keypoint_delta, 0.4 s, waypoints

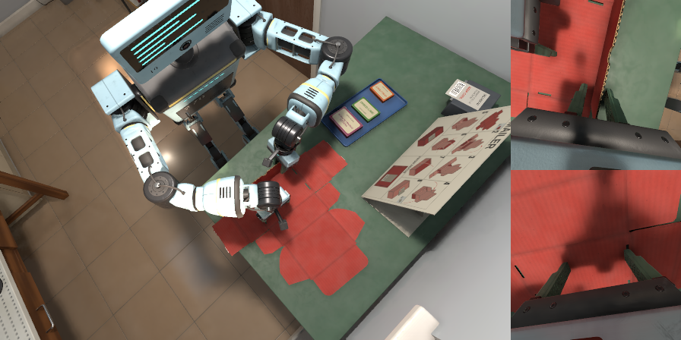R -86 951 183, 0 100 0, -78 0 -62, 99. L -62 907 331, -19 97 -16, -59 2 81, 32. Base. Camera 966, -16 93 33, 99 16 0

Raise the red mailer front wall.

R500516501499501503493499496 L501502501517499476479501528 B500500500
